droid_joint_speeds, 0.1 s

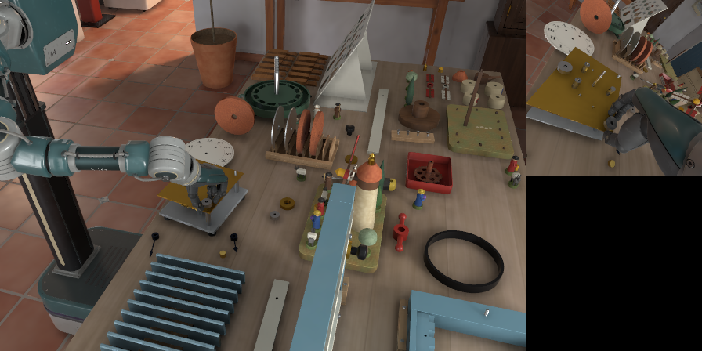R joints 60 51 -64 72 103 -64 -59, 601 -240 900, 0 0 -100, 37 93 0, 27, tips 15 26 124, 24 69 125, 6 68 125, -10 41 59, -22 41 53. Torso joints 732. Base. Camera 952 -995 1622, -21 76 -62, 97 25 -2

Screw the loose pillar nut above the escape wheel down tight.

[0.08, -0.16, 0.02, -0.33, 0.01, -0.10, -0.16, 0.70, 0.000, 0.000, 0.000, 0.000, 0.000, 0.000, 0.000, 0.000, 0.000, 0.000, 0.000, 0.000, 0.000, 0.000, 0.000, 0.000, 0.000, 0.000, 0.00]
